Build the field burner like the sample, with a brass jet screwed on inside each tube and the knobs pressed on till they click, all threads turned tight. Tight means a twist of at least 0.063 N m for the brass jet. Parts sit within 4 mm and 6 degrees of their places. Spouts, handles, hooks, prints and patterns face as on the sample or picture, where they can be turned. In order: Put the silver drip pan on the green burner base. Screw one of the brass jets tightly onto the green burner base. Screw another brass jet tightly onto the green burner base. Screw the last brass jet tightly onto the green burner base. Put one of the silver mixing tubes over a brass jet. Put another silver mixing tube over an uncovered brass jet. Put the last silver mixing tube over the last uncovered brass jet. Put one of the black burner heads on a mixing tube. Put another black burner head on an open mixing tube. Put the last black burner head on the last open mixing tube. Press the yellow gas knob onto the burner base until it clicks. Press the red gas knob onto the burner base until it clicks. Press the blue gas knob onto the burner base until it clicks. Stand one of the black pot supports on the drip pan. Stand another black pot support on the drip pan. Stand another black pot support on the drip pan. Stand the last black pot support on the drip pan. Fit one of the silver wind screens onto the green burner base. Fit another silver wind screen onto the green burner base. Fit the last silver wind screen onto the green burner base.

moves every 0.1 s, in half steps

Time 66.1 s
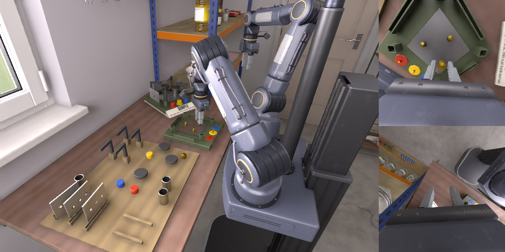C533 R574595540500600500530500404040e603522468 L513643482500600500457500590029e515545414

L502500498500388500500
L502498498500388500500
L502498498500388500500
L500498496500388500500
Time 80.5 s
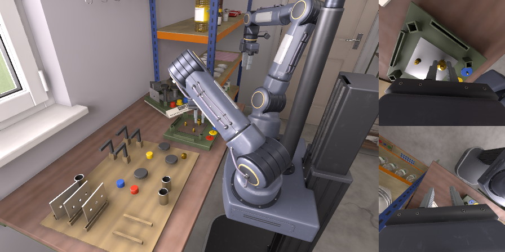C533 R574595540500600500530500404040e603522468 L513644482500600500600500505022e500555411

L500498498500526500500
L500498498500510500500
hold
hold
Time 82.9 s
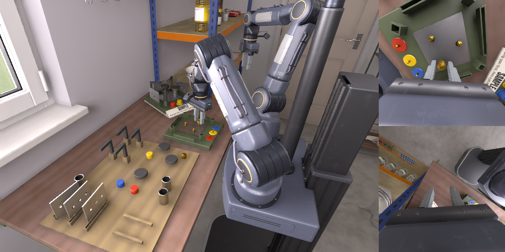C533 R574595540500600500530500404040e603522468 L513644482500600500427500568029e518544415

L502500498500390500500
L500498498500394500491
L500498498500422500500
L500498496500452500500
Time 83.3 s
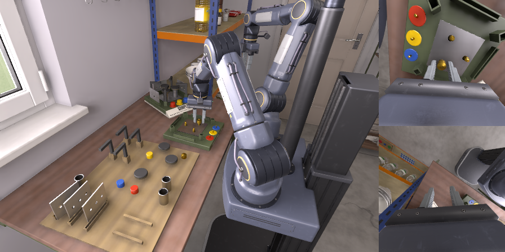C533 R574595540500600500530500404040e603522468 L513644482500600500400500509029e524542417

L502500496500478500500
L502498498500492500500
L500500498500498500496
hold
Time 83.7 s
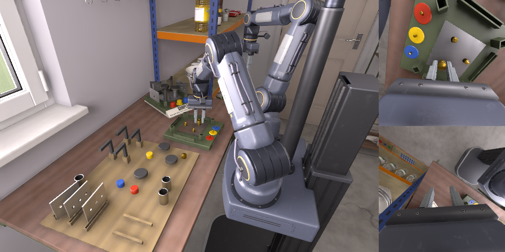C533 R574594540500600500530500404040e603522468 L513644482500600500400500502022e525542418

hold
hold
L500500498500514500500
L500500498500534500500
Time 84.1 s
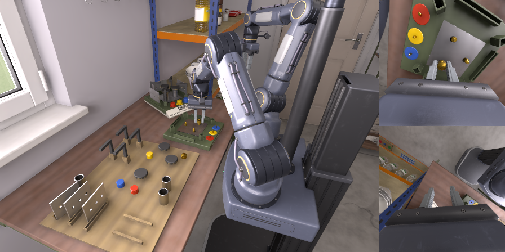C533 R574595540500600500530500404040e603522468 L513644482500600500400500510022e525542418

L500500498500566500500
L500500498500594500500e474506493
L500500498500610500500
L500500498500612500500
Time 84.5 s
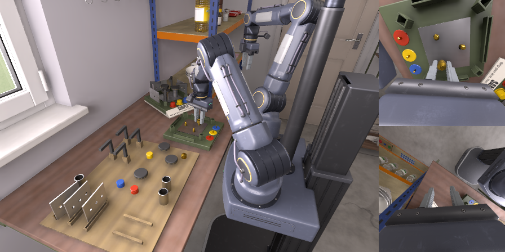C533 R574594540500600500530500404040e603522468 L513644482500600500429500571022e520543416

L500500498502612500500
L500500498502606500500
L500500498500582500500
L500500498500548500500
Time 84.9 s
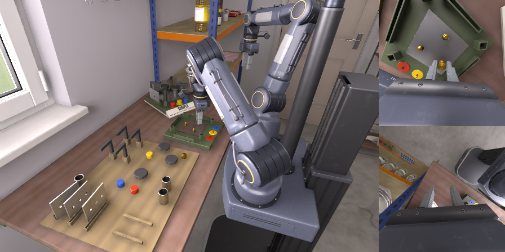C533 R574595540500600500530500404040e603522468 L513644482500600500488500599022e512546414

L500498498500524500500
hold
hold
L500498498500512502500
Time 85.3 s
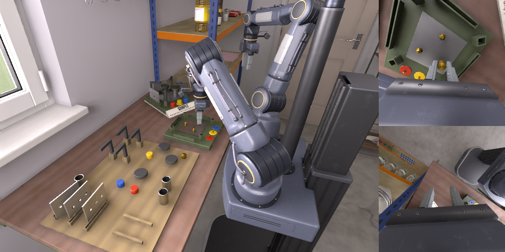C533 R574595540500600500530500404040e603522468 L513644482501600500496500600022e511547414

L500498498500530502500
L500500498500564500500
L500500498500594500500
L500500498500608500500
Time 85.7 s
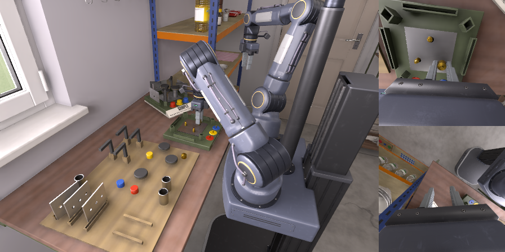C533 R574594540500600500530500404040e603522468 L513644482500600500547500588022e507549413

L500500498500612500500
L500500498500610500500
L500500498500608500500
L500500498500582500500
